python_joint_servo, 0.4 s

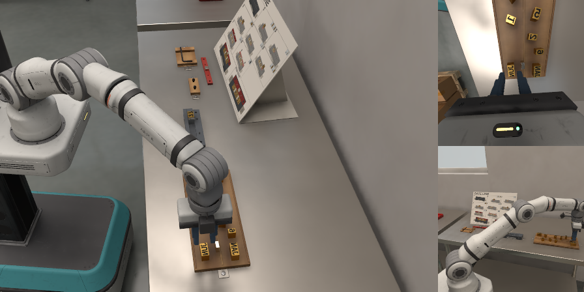R joints 39 53 48 0 79 39, 617 -445 76, 0 0 -100, 98 21 0, 26. Torso joints 406. Base. Camera 663 -1051 955, -3 72 -70, 100 6 3
arm.servo_j([0.674, 0.928, 0.841, 0.000, 1.376, 0.683])
arm.gripper.move(0.026)
torso.move(0.406)
base.move(0.000, 0.000, 0.000)

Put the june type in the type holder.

arm.servo_j([0.675, 0.936, 0.844, -0.002, 1.361, 0.683])
